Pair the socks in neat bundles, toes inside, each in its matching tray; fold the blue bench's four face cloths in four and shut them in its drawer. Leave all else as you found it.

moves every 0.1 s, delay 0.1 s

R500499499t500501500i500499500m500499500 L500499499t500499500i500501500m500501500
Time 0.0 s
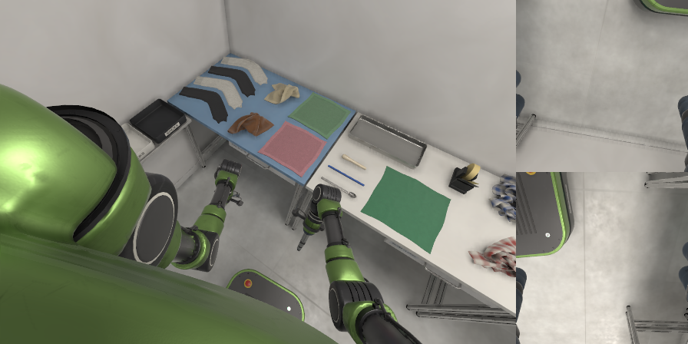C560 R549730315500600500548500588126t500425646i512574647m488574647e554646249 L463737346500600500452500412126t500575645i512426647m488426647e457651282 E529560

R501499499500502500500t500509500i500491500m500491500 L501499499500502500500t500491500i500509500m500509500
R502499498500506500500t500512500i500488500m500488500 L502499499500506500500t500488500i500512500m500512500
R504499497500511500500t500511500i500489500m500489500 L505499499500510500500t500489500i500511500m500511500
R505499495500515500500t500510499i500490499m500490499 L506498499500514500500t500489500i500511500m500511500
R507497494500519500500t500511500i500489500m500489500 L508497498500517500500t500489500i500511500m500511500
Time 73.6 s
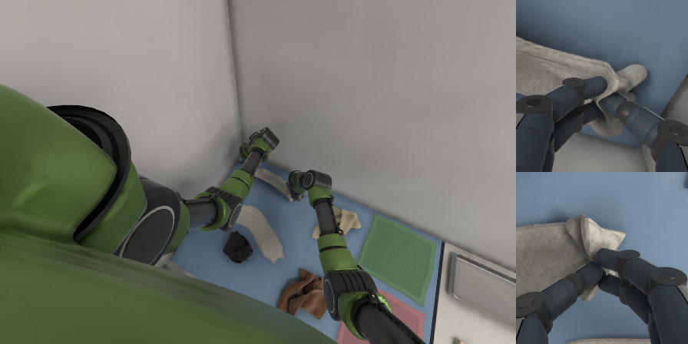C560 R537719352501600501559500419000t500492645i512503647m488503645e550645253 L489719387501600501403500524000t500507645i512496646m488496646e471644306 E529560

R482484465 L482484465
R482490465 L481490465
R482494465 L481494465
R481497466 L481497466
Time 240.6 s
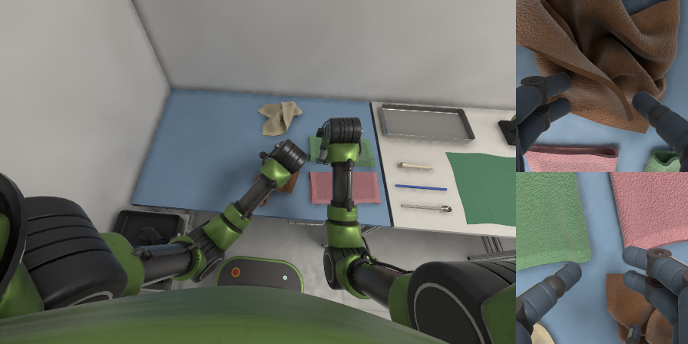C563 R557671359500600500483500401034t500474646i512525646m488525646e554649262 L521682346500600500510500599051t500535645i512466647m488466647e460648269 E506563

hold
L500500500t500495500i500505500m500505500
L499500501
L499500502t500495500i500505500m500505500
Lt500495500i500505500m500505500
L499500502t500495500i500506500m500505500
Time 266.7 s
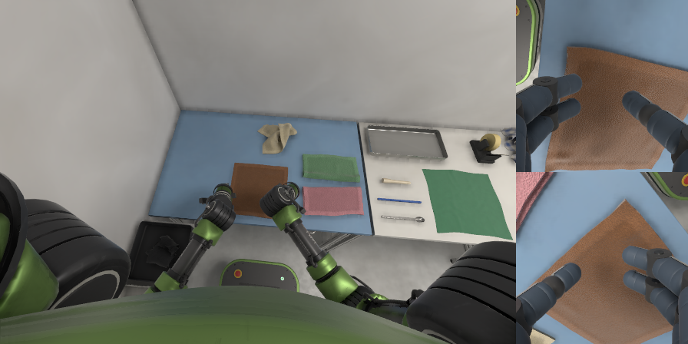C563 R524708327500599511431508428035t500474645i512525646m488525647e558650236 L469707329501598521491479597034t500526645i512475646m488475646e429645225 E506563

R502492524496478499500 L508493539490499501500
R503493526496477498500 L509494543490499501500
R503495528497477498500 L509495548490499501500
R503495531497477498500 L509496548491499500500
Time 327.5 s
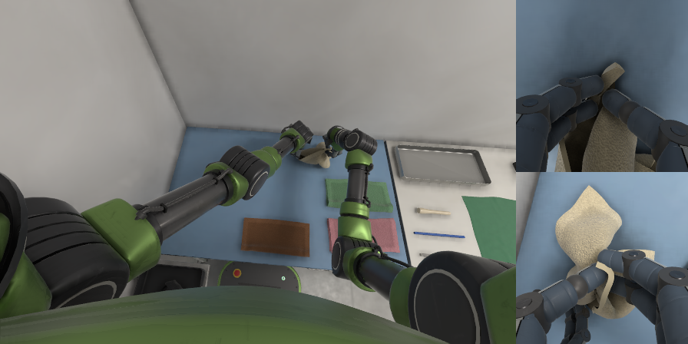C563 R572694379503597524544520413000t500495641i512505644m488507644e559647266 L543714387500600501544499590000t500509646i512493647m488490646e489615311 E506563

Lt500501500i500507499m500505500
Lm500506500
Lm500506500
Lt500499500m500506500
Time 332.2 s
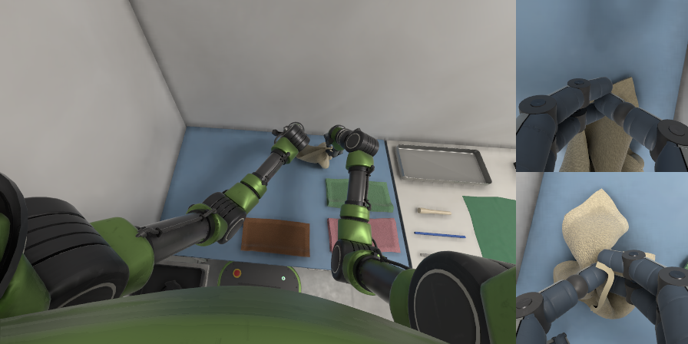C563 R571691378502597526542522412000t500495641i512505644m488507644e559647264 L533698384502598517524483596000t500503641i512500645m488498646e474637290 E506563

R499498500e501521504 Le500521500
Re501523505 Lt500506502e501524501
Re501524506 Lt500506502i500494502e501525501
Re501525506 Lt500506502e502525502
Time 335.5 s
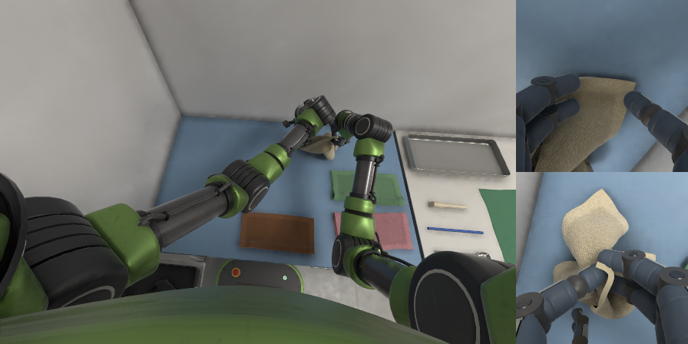C563 R571672378502597526542522412000t500495641i512505644m488507644e559647267 L540684387499600500472500596037t500527646i512473647m488474647e489621305 E506563

hold
hold
hold
L499500500
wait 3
L499500499
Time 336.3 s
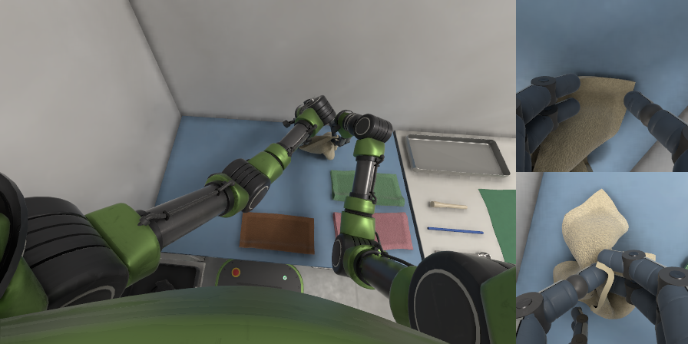C563 R571672378502597526542522412000t500495641i512505644m488507644e559647267 L540685387499600500472500596037t500527646i512473647m488474647e489620305 E506563

L502505500500502500500
L506511502500505500500
L508514503500507500500
L508515504500508500500
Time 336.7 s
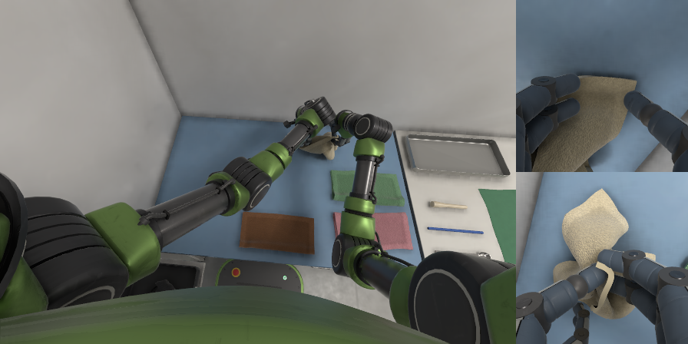C563 R571672378502597526542522412000t500495641i512505644m488507644e559647267 L542687388499600500475500597037t500527646i512473647m488474647e490619306 E506563

L507513503500508499500
L505513501500508499500
L503511500
L500510499
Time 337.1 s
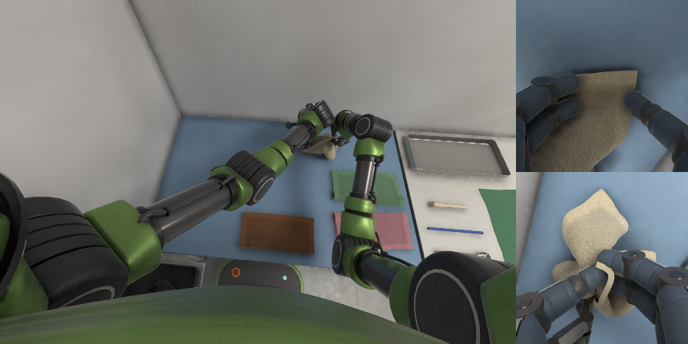C563 R571672378502597526542522412000t500495641i512505644m488507644e559647267 L544692389500600500484500599037t500527646i512473647m488474647e492616308 E506563

L499508499501501500500
L499506499
Li500501500
L499504498
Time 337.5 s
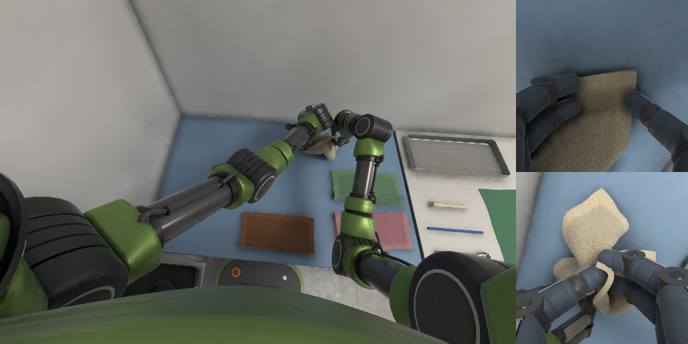C563 R571672378502597526542522412000t500495641i512505644m488507644e559647267 L545694390499600500486499599036t500527646i512473647m488474647e493615309 E506563

hold
Lm500499500
Lt500501500
L498504498
hold
Lt500501500m500499501
Lt500495500i500505500m500504501
hold
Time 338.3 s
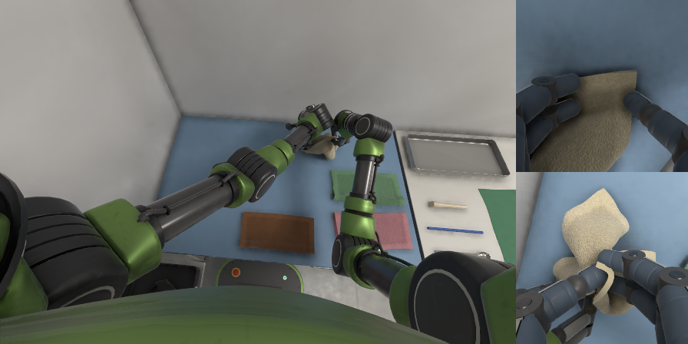C563 R571672378502597526542522412000t500495641i512505644m488507644e559647267 L545694390500600501486499599035t500527645i512474647m488474646e493614310 E506563

Li500505500m500504500
Lt500495500i500505500m500505500
Li500505500m500505500
Lt500496500
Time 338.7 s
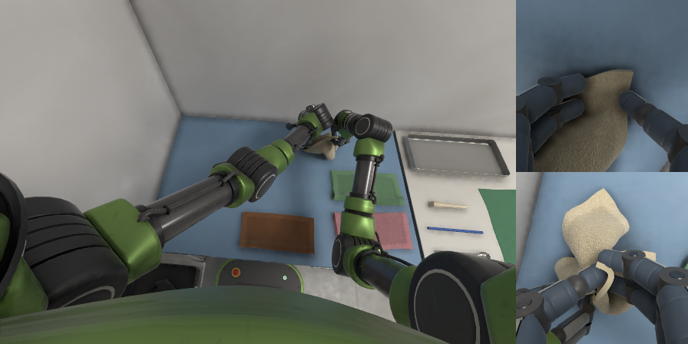C563 R571672378502597526542522412000t500495641i512505644m488507644e559647267 L545694390500600501486499599026t500522645i512479646m488478646e493614310 E506563

Lt500496500i500504500m500504500
Lt500496500i500504500m500504500
Lt500496500i500504500
Lt500496501i500504501m500503501
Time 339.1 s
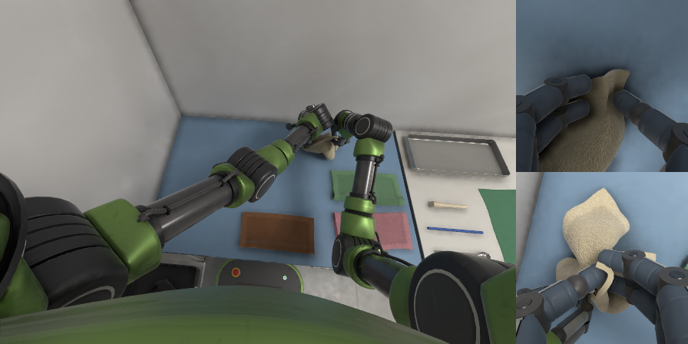C563 R571672378502597526542522412000t500495641i512505644m488507644e559647267 L545694390500600501486499599016t500517645i512484646m488483646e493614309 E506563

Lt500496501i500504501m500503501
Lt500496500i500504500m500503500
Lt500495500i500505500m500504500
Lt500495500i500505500m500504500
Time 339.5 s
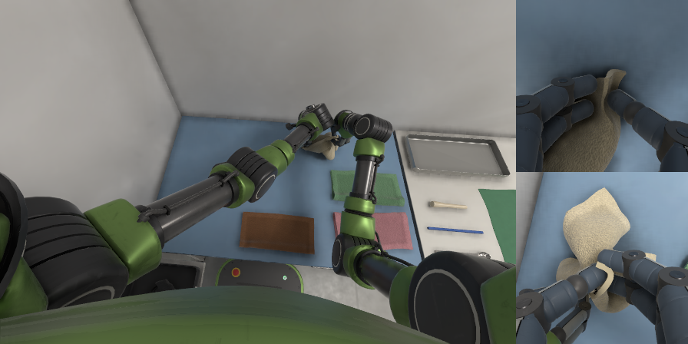C563 R571672378502597526542522412000t500495641i512505644m488507644e559647267 L545694390500600501486499599008t500513646i512488647m488486646e493614309 E506563

Lt500495500i500505500
Lt500500499i500506500m500504501
Lt500501499i500507499m500505500
Li500501499m500505500
Li500500499m500506500
Lt500500501
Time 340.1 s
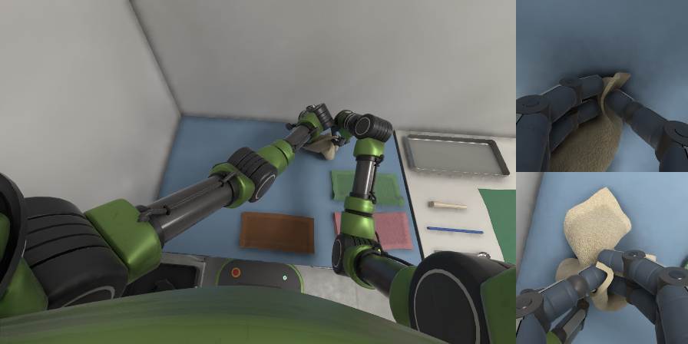C563 R571672378502597526542522412000t500495641i512505644m488507644e559647267 L545694390500600501486499599003t500512645i512493647m488492647e493614310 E506563

Lt500495498i500505498m500504498
Lt500483492i500515494m500513494
Lt500472484i500523488m500521488
Lt500470481i500525486m500524486
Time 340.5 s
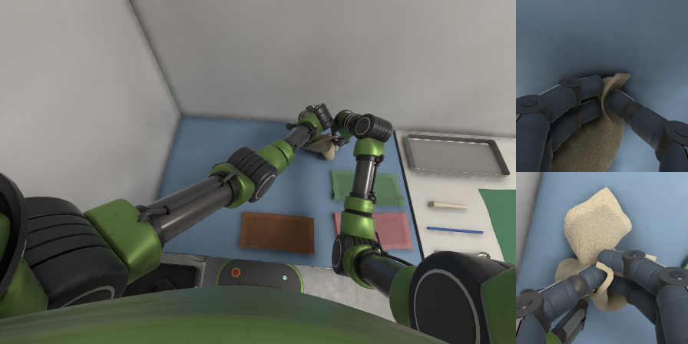C563 R571672378502597526542522412000t500495641i512505644m488507644e559647267 L545694390500600501486499599001t500511645i512494646m488493646e493614309 E506563

hold
hold
Li500524487m500523487
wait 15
R498497499501501500500 L495495497501497500500
R497495499 L493485496502493500500
R495493498501501500500 L489475496504488499500
R493491498502502500500 L486467495505484499500
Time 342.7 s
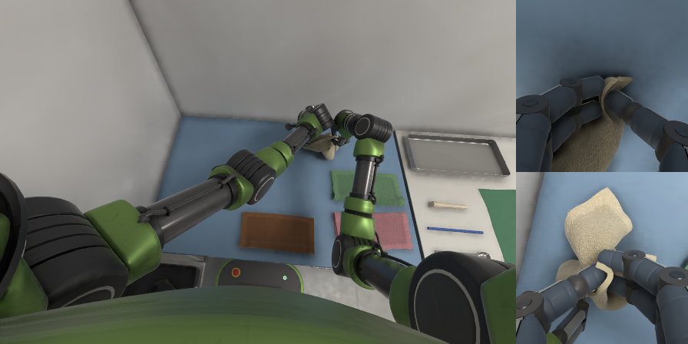C563 R571672378502596526541523412000t500495641i512505644m488507644e559647267 L544693389500600502483498599000t500511645i512494646m488494646e492616308 E506563

R492490497 L481465494506481498500
R491488497502502501500 L477466493506479497500
R491488497502502501500 L472470492506478497500
R491488497502502501500 L469473491506478497500
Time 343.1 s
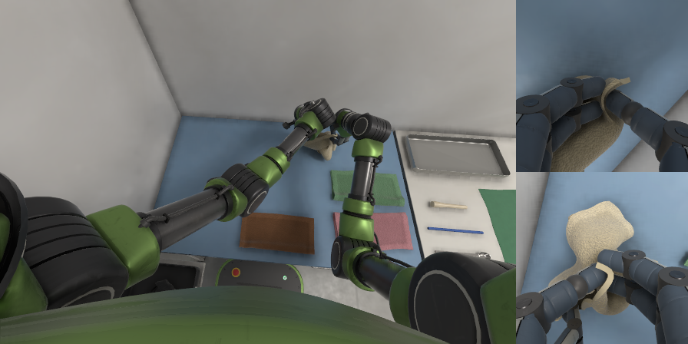C563 R569669377503596528540525412000t500495641i512505644m488507644e558647266 L539682388501600508464493593000t500511645i512495646m488494646e487624302 E506563

R491488497502502500500 L468475491506478497500
R491488497502502500500 L468476490506478497500
R491488497502502500500 L469476490507478496500
R491489497503502500500 L471475490507478496500
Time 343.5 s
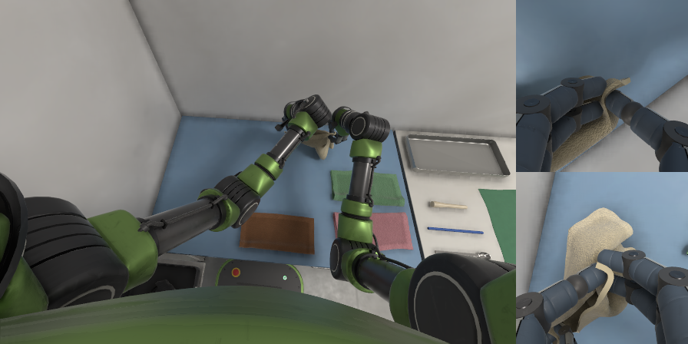C563 R567665377503595530537527411000t500495641i512505644m488507644e558648265 L529674386502599515442489581000t500511644i512495646m488494646e482630297 E506563

R491488497503502500500 L474475490507478496500
R492488497502502500500 L477474490507478495500
R492489498502502501500 L481475491506480495500
R493490498502502501500 L484477491506482495500
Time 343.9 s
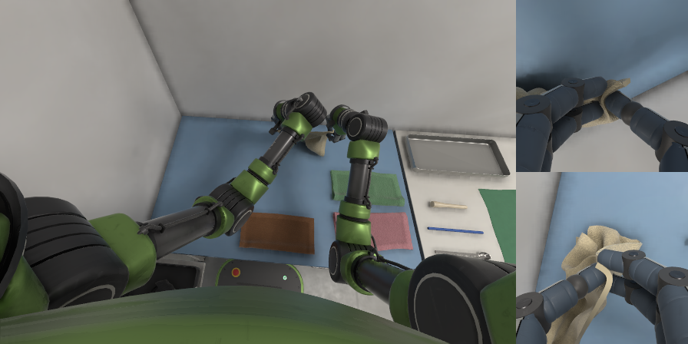C563 R564661376503594533535529411000t500495641i512505644m488507644e557648264 L521666383503597524423487563000t500510644i512496645m488495645e479634294 E506563

R494492498 L488482493505486496500
R495493498501501500500 L491486494504489497500
L495491496
hold
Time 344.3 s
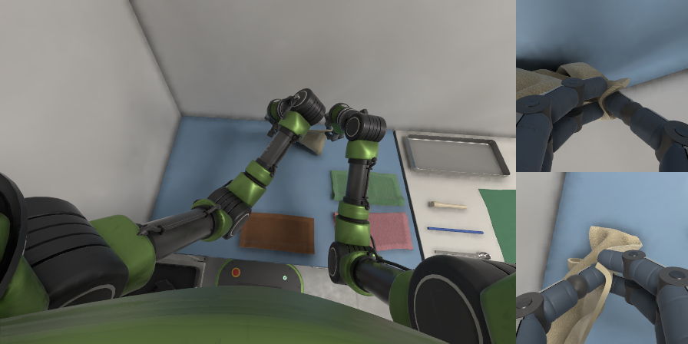C563 R562659376503594534534531411000t500496641i512505644m488507644e556648263 L517660381503595530413488547000t500510644i512496645m488495645e477635293 E506563

hold
hold
hold
hold
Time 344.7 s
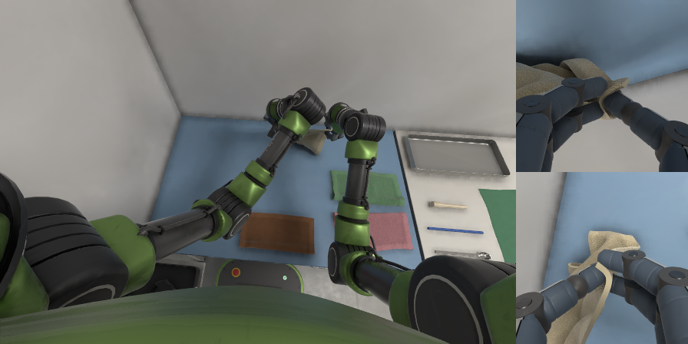C563 R562658376503594534533531411000t500496641i512505644m488507644e556648263 L516658381503595531411488545000t500510644i512496645m488495645e477635293 E506563

R499498499 L499497499
R499493499e500494501 L499493499e500493501
R499486499e500486501 L499486499e500486501
R499477499e500478501 L499478499e500478501
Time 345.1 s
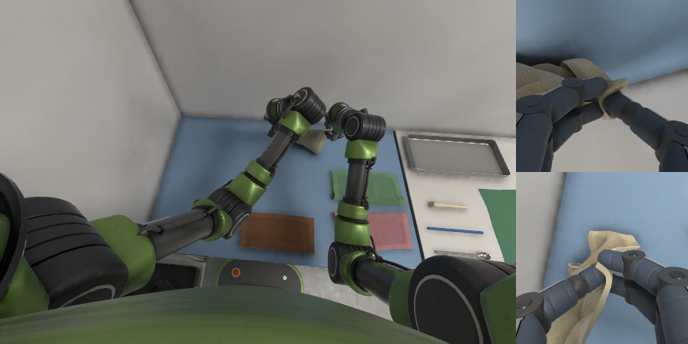C563 R562658376503594534533531411000t500496641i512505644m488507644e556648263 L516658381503595531411488545000t500510644i512496645m488495645e477635293 E506563

R499470499e500474502 L499470499e501473502
R499467499e500472503 L499467499e501471502
R499467499e500471503 L499467499e501471502
R499469499e500472502 L499469499e500471501
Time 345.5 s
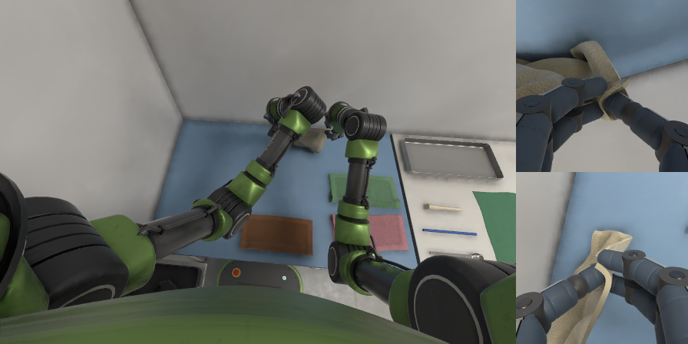C563 R562657376503594534533531411000t500496641i512505644m488507644e556648264 L516657381503595531411488545000t500510644i512496645m488495645e478635293 E506563

R499471499e500472501 L499471499e500472501
R499471499e500472501 L499472499e500472501
R500472499e500472501 L499472499e500472501
R500471499e500472501 L499471499e500472501
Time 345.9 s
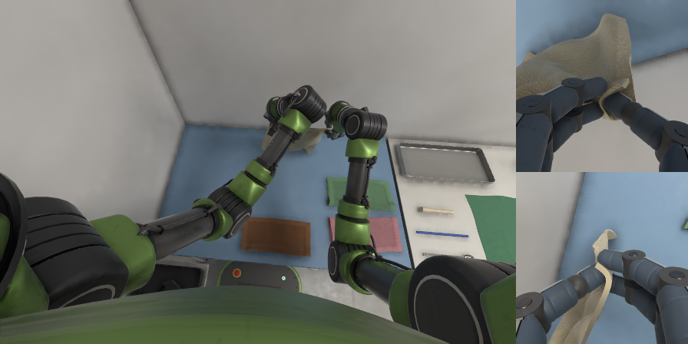C563 R562657376503594534533531411000t500496641i512505644m488507644e556648264 L516657380503595531411488545000t500510644i512496645m488495645e478635293 E506563

R500472499e500472501 L499472499e500472501
R499472499e500472501 L499472499e500472501
R499472499e500472501 L499473499e500472501
R499473499e500472501 L499473499e500472501
